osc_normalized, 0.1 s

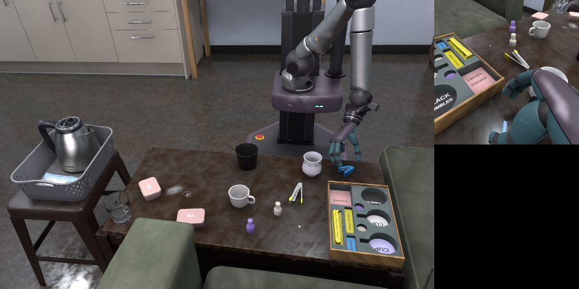R 399 190 77, 48 27 -83, 51 -86 1, 62, tips 15 8 124, 23 85 126, 7 86 125, -10 41 66, -21 39 60. Base. Camera 1445 7 908, -78 -22 -59, -21 97 -9

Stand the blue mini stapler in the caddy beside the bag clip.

[-0.027, 0.007, -0.024, 0.007, -0.003, 0.006, -0.30, 0.000, 0.000, 0.000, 0.000, 0.000, 0.000, 0.000, 0.000, 0.000, 0.000, 0.000, 0.000, 0.000, 0.000, 0.000, 0.000, 0.000, 0.000]
